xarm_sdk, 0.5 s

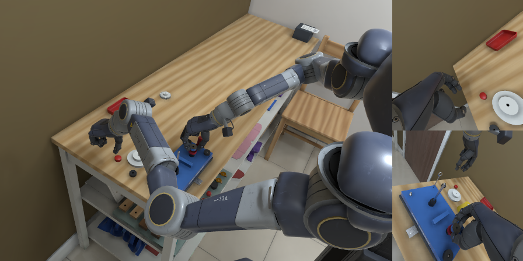R 445 -157 78, 0 0 -100, 94 33 0, 17, tips 14 30 124, 24 63 125, 6 62 125, -10 40 63, -21 40 57. L 663 21 106, 0 0 -100, -100 9 0, 39, tips 15 -20 124, 24 -73 125, 6 -74 125, -10 -40 66, -22 -39 59. Base. Camera 212 556 820, 24 -71 -66, -89 -43 15
right.set_servo_cartesian([445.4, -156.7, 78.4, 179.9, 0.0, 109.4])
right.set_gripper_position(151)
right.move_thumb(14.0, 30.3, 123.8)
right.move_index(23.9, 63.0, 125.0)
right.move_middle(6.2, 61.9, 124.9)
right.move_ring(-10.1, 40.5, 62.7)
right.move_little(-21.1, 39.7, 56.6)
left.set_servo_cartesian([662.8, 21.4, 105.9, -179.9, -0.1, -95.3])
left.set_gripper_position(341)
left.move_thumb(14.6, -20.0, 124.0)
left.move_index(24.2, -73.4, 125.4)
left.move_middle(5.9, -73.7, 125.5)
left.move_ring(-9.9, -40.1, 65.8)
left.move_little(-21.5, -38.8, 59.4)
base.move(0.0, 0.0, 0.0)

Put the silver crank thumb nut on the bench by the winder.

right.set_servo_cartesian([445.2, -157.0, 82.7, 179.9, 0.0, 134.2])
right.set_gripper_position(9)
right.move_thumb(17.3, 52.4, 116.5)
right.move_index(21.8, 50.5, 120.9)
right.move_middle(5.8, 52.7, 120.6)
right.move_ring(-10.1, 41.0, 58.6)
right.move_little(-21.0, 40.1, 53.4)
left.set_servo_cartesian([663.0, 21.3, 105.6, -179.9, -0.1, -95.3])
left.set_gripper_position(339)
left.move_thumb(14.7, -20.0, 124.0)
left.move_ring(-10.0, -40.2, 65.0)
left.move_little(-20.8, -38.9, 58.8)
base.move(0.1, -0.2, 0.0)
